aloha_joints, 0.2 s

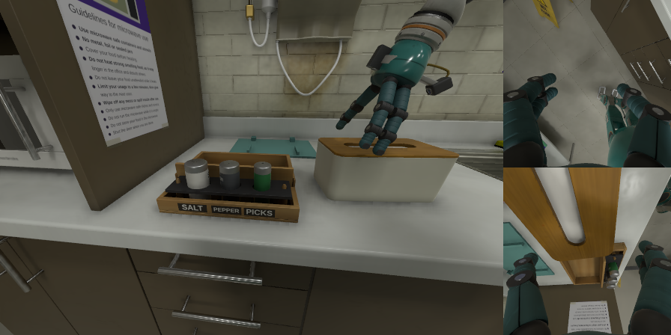R joints 43 120 -49 122 122 -47 -124, 351 -398 999, 26 28 -92, -73 68 0, 126, tips 0 -82 142, 12 81 143, -12 81 143. L joints 59 126 -34 135 -67 75 -42, 301 379 1113, 26 7 -96, 18 -98 -2, 90, tips 0 54 145, 12 -53 146, -12 -53 147. Torso joints 484. Base. Head -34 24. Camera 185 -51 1074, 76 -51 -41, -56 -83 0
[1.029, 2.192, -0.589, 2.360, -1.172, 1.310, -0.732, 0.71, 0.000, 0.054, 0.145, 0.012, -0.053, 0.146, -0.012, -0.053, 0.147, 0.752, 2.090, -0.863, 2.134, 2.130, -0.826, -2.172, 1.00, 0.000, -0.082, 0.142, 0.012, 0.081, 0.143, -0.012, 0.081, 0.143, 0.484, 0.000, 0.000, 0.000, -0.593, 0.419]

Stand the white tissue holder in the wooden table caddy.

[1.035, 2.201, -0.588, 2.361, -1.165, 1.308, -0.736, 0.71, 0.000, 0.055, 0.145, 0.012, -0.053, 0.146, -0.012, -0.053, 0.146, 0.852, 2.157, -1.041, 2.048, 2.286, -0.887, -2.508, 1.00, 0.000, -0.083, 0.141, 0.012, 0.081, 0.143, -0.012, 0.081, 0.143, 0.482, 0.000, 0.000, 0.000, -0.593, 0.419]
